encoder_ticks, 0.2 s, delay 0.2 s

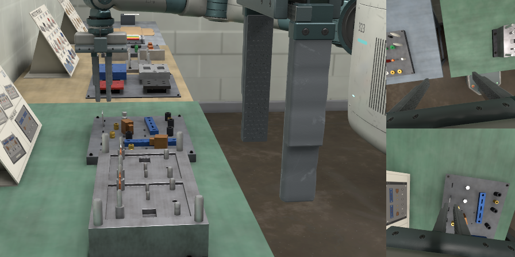R joints 92 62 -88 85 -89 94 -66, 624 -500 84, -1 1 -100, -100 1 1, 16. L joints 126 76 -95 108 -72 115 -145, 446 503 278, 0 0 -100, 0 -100 0, 128. Torso joints 665. Base. Camera 570 937 435, -12 -95 -29, -99 12 1
3100,2753,1043,3013,1038,3118,1292,16,3477,2918,968,3272,1228,3362,396,128,665,0,0,2048

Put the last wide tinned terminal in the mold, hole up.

3078,2758,1036,3002,1024,3089,1274,16,3477,2918,968,3272,1228,3362,396,128,665,0,0,2048
